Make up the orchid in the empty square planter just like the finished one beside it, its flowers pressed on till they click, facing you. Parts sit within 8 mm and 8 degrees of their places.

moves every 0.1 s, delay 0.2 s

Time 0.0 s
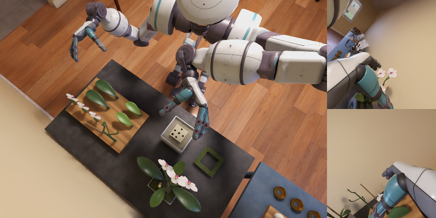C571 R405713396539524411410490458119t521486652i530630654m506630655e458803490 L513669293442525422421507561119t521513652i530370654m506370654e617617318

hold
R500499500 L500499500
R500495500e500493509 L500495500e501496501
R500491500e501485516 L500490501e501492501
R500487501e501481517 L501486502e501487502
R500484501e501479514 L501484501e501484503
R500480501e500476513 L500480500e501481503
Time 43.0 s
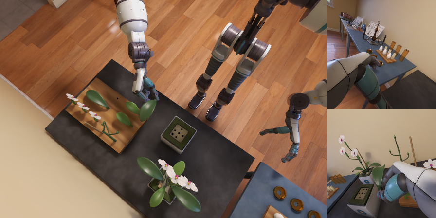C571 R486734341563558449438498421000t522546653i524571654m509555579e456660493 L639755285435562456444500583119t521522647i530362649m506362650e753665352

R506501495501495500500
R506500495500494500500
R507499494500494500500
R508500494500493500500
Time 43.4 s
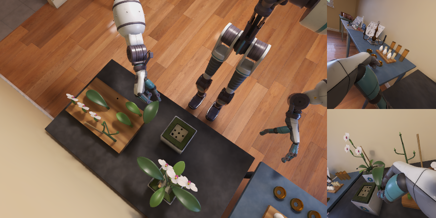C571 R489733339567558453444497417000t522546653i524571654m509555579e451653485 L638754285434562456444500583119t521522647i530362649m506362650e753665352

R507500495500493501500
R506500495500493501500
R508501494501493500500
R508500493501492500500e491484473
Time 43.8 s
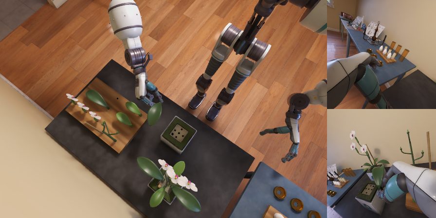C571 R492733337571558460453497412000t522546653i524571654m509555579e446645476 L638754285434562456444500583119t521522647i530362649m506362650e753665352

R512500489500488500500e490483464
R517501486500484500500t503514495m500501500e490479452
R520500483500482501500
R520499482500481501500
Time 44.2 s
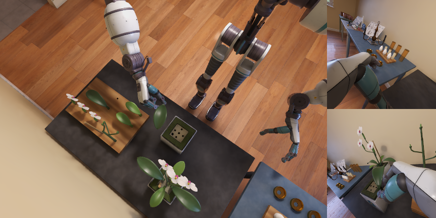C571 R498733333577558472468497405000t522546652i524571654m509555579e442638460 L639754285435562456444500583119t521522647i530362649m506362650e753665352

R521501483501481500500
R521500482500481500500e501488444
R522500481500481500500e504498451
R523500481500481500500e506504455
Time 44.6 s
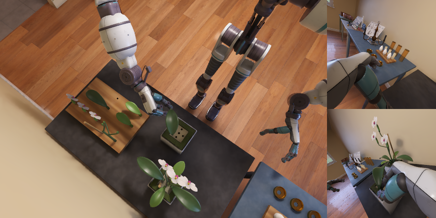C571 R506733326581558495496497400000t522546652i524571654m509556579e442630436 L638754285434562456444500583119t521522647i530362649m506362650e753666352

R523499480500482500500e508504455
R524500480500482500500e511507455
R524500478500481500500e514506452
R523499477499481500500e517503448
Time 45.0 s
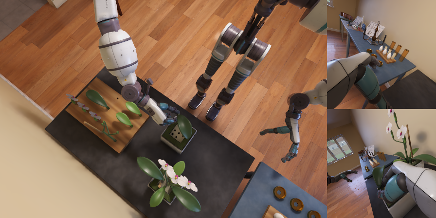C571 R516733319580558518524497403000t522546652i524571654m509556579e445633416 L638754285435562456444500583119t521522647i530362649m506362650e753665352

R522501475500482500500
R519500473500482500500
R509499470499482500500e526514453
R499501470499482500500e528521457
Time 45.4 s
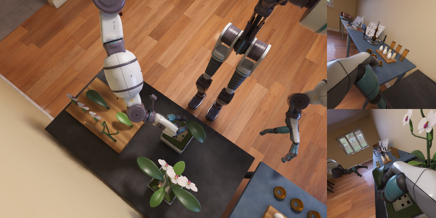C571 R525733309572558539550497413000t522546652i524571654m509556579e454634393 L638754285435562456444500583119t521522647i530362649m506362650e753665352

R491506474500484500500
R490509480500487500500
R493513488500492500500
R497516496500496500500
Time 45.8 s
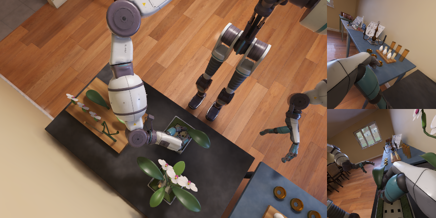C571 R522735299561558554569496428000t522546652i524571654m509556579e466643376 L638754285435562456444500583119t521522647i530362649m506362650e753665352

R499511500
hold
R500499500
hold
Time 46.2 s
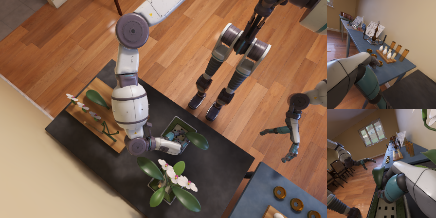C571 R521739298559558557571496430000t522546652i524571654m509556579e470647372 L638754285434562456444500583119t521522647i530362649m506362650e753665352

hold
hold
R499501500500501500500
R498503501500502499500
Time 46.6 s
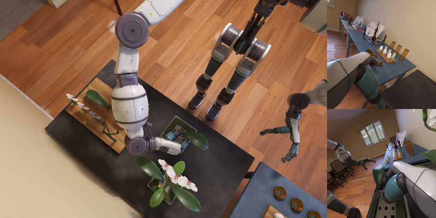C571 R521739298559558557571496430000t522546652i524571654m509556579e470647373 L639754285434562456444500583119t521522647i530362649m506362650e753665352

R497504501500502499500
R498505501501502500500
R500505501
R500506501
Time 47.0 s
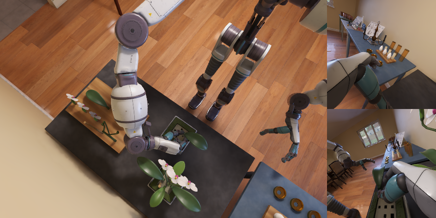C571 R520741298561557555569496428000t522546652i524571654m509556579e469648374 L638754285434562456444500583119t521522647i530362649m506362650e753665352

R500506500
R500505500
R500505500
R500505499
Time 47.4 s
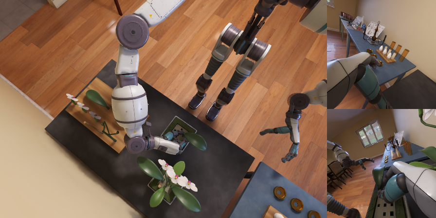C571 R521743298561557555569496428000t522546652i524571654m509556579e470650373 L639754285434562456444500583119t521522647i530362649m506362650e753665352

R500506499
R500505500
R500505501
R500505500
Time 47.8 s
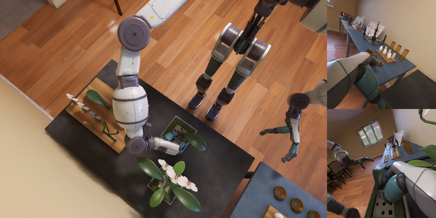C571 R520746298561557555569496428000t522546652i524571654m509556579e471652373 L639754285434562456444500583119t521522647i530362649m506362650e753665352

R500506500
R500506500
R500505500
R500505500
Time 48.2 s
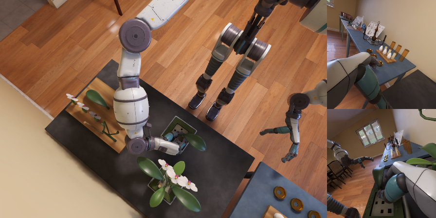C571 R520748298561557555569496428000t522546652i524571654m509556579e472654373 L638754285434562456444500583119t521522647i530362649m506362650e753665352

R500505500
R500506500
R500504500
hold
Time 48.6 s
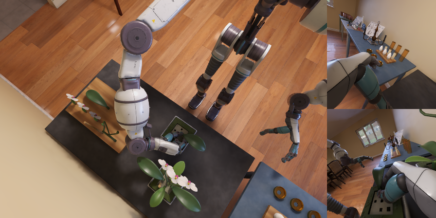C571 R520750298561557555569496428000t522546652i524571654m509556579e473656372 L638754285434562456444500583119t521522647i530362649m506362650e753665352

hold
Rt501507498i501493497
Rt500499500i500499500
Ri500501500
hold
Rt500499500i500501500
Ri500501500
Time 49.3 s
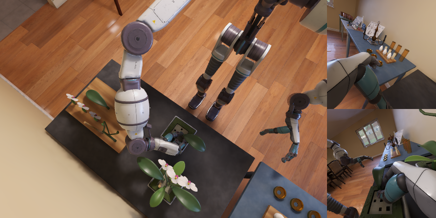C571 R520751298561557555569496428000t523544653i524572654m509556579e473656372 L639754285434562456444500583119t521522647i530362649m506362650e753665352

Rt500495500i499505500m500500501
Rt499491500i498509500m500501504
Rt499493500i498510500m500498508
Ri498509501m500498510
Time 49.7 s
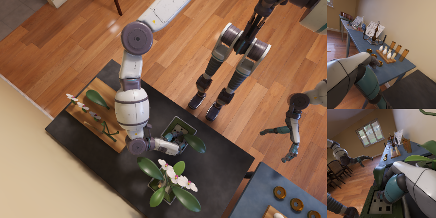C571 R520751298561557555569496428004t522541653i524575654m509556579e473656372 L639754285434562456444500583119t521522647i530362649m506362650e753665352

Ri499507501
Rm500500503
Rm500500503
Ri499502501
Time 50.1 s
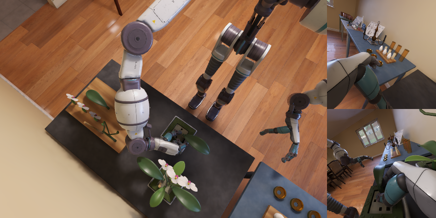C571 R520750298561557555569496428013t522535653i523583655m509554590e473656372 L638754285434562456444500583119t521522647i530362649m506362650e753665352

R497497496m500500502
R491491489500500500500i499500500
R488482484500501500500i500497500
R489474484500502500500i501496500
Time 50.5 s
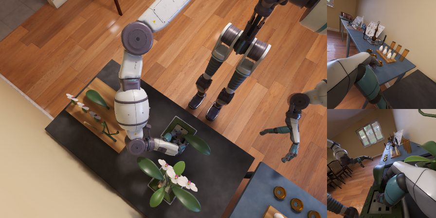C571 R519749296561557555569496428014t522535653i522585655m509554592e474656371 L638754285434562456444500583119t521522647i530362649m506362650e753665352

R498472492500506500500
R512473506500513500500i500498499m500500501e469468527
R521476516500517500500e461466541
R523476519500519500500
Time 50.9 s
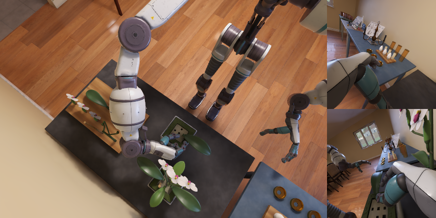C571 R520736293567557547559496419012t522535653i523581655m509554593e468647375 L638754285434561456445500583119t521522647i530362649m506362650e753665352

R524479520500519500500
R523478520500519500500
R521480521500519500500
R519483523500519499500
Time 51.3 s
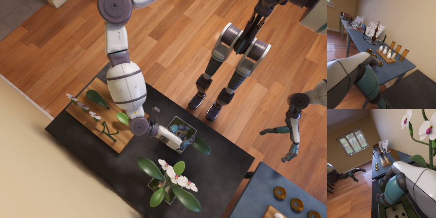C571 R529728299576558530538497408012t522535653i523581655m509554593e454635394 L638754285434561456445500583119t521522647i530362649m506362650e753665352

R518484526500519499500
R516486528501519500500
R514488528501519500500
R513490529500519499500
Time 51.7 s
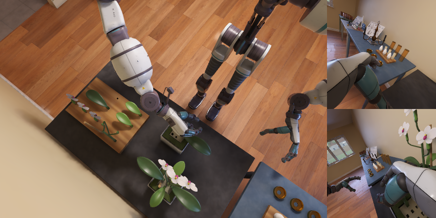C571 R537721309581558507511497401012t522535653i523581655m509554593e446632414 L638754285434561456445500583119t521522647i530362649m506362650e753665352

R512493530500518499500
R510493530500518500500
R508495530500518500500
R505498531500519500500
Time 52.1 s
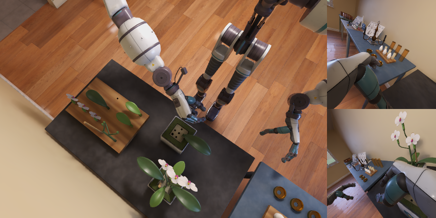C571 R543718320580558485483498401012t522535653i523581655m509554593e443641437 L638754285434561456445500583119t521522647i530362649m506362650e753665352

R500501530500519499500
R494504528500518499500e513532552
R489509524500518499500e513525545
R485512519499519499500e513522537
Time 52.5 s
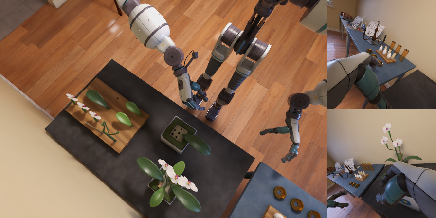C571 R542718333573558464457498410012t522535653i523581655m509554593e446655461 L639754285434561456445500583119t521522647i530362649m506362650e753665352

R482514515499519500500e513520530
R481516512500519500500e512518522
R481516508500519499500e510517515
R480517506500519500500
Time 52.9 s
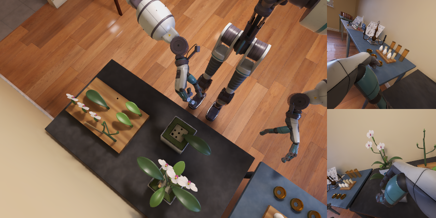C571 R534723339560558445433498426012t522535653i523581655m509554593e451663475 L638754285434561456445500583119t521522647i530362649m506362650e753665352

R480517504500519500500
R480517503500519500500
R480518502500519500500
R480518501500519500500e507520493
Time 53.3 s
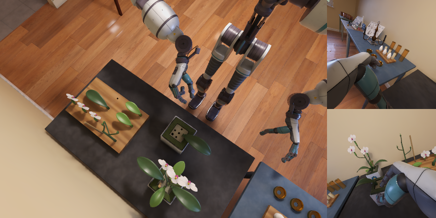C571 R524729342543558430415498447012t522535653i523581655m509554593e455671478 L638754285434562456444500583119t521522647i530362649m506362650e753665352

R480517501500518500500e507520490
R480518501501519500500e508521490
R480519501501519500500e510524489
R479517500500519500500e511523488
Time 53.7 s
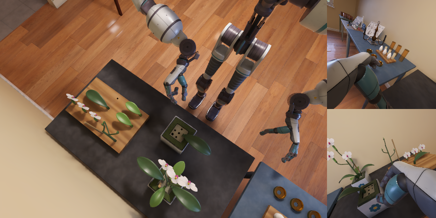C571 R514737343522558421404499472012t522535653i523581655m509554593e459679476 L639755285434562456444500583119t521522647i530362649m506362650e753665352

R480520501501519500500e514527490
R479517499500519500500e521533496
R479520500500519500500e527538501
R479520500500519500500e531540503
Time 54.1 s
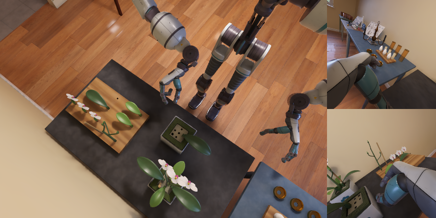C571 R504743343500558418400499499012t522535653i523581655m509554593e465689474 L638754285434562456444500583119t521522647i530362649m506362650e753665352

R478519499500519500500e535540502
R477519499500519500500e538540501
R476520499500520500500e541539499
R476521500500520500500e544539497
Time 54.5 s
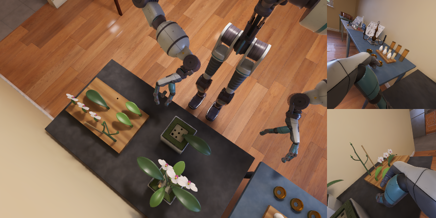C571 R493751344478558421404499527012t522535653i523581655m509554593e479705476 L638754285434562456445500583119t521522647i530362649m506362650e753665352

R475521499500519500500e546537495
R474523499500519500500e548537492
R475520497500518500500e547534487
R478520495500515500500e542529483
